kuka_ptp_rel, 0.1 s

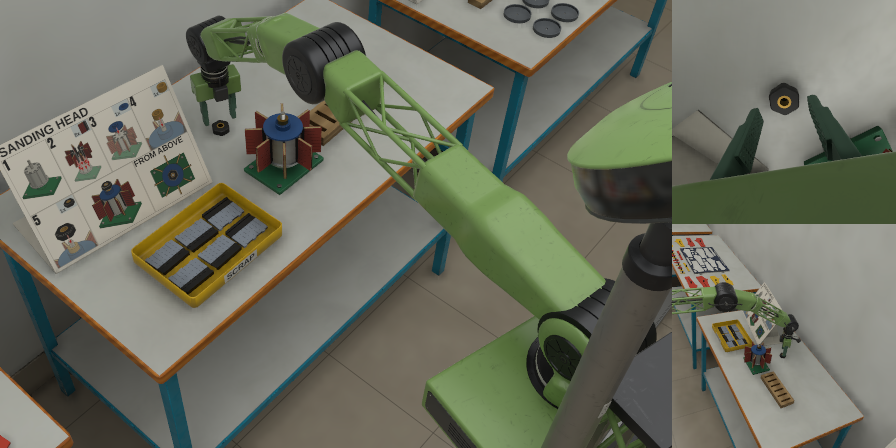R joints -5 79 42 0 59 -166, 1160 85 41, 0 0 -100, -16 -99 0, 59. Torso joints 816. Base. Camera -320 775 1506, 53 -38 -76, -56 -83 3

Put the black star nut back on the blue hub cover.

PTP_REL {A1 -0.01, A2 0.77, A3 -0.62, A4 -0.01, A5 -0.05, A6 -0.06}
GRIP(54.9)
